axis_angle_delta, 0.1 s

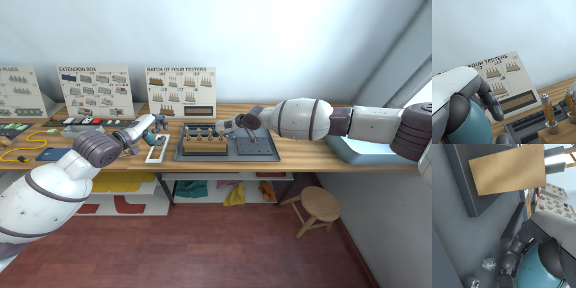R 869 -33 17, 70 9 -71, -13 99 0, 0, tips 24 42 133, 27 70 135, 9 54 92. L 703 217 134, 45 -39 -80, -85 7 -51, 10, tips 24 -36 133, 26 -80 135, 9 -54 93. Base. Head 0 45. Camera 232 0 543, 71 0 -71, 0 -100 0

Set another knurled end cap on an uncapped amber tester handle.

right position: 0.0 0.0 0.0; gripper: 0.0; thumb: 0.1 0.5 -0.2; index: 0.1 -0.4 -0.2; middle: 0.0 -0.1 -0.3
left gripper: 1.1; thumb: 0.0 0.0 0.0; index: 0.0 0.0 0.0; middle: 0.0 0.0 0.0
base: 0.0 0.0 0.0
